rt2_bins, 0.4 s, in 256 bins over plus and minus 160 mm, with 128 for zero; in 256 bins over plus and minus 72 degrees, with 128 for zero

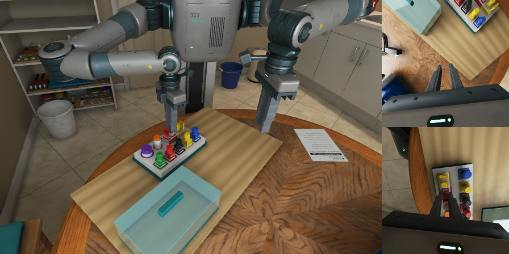R 449 -194 855, -1 0 -100, 91 42 -1, 18. L 660 45 999, 0 0 -100, -100 0 0, 24. Camera 1129 -252 1382, -78 15 -61, 17 99 3

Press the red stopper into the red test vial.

0 128 128 125 128 128 128 190 128 128 128 128 128 128 208
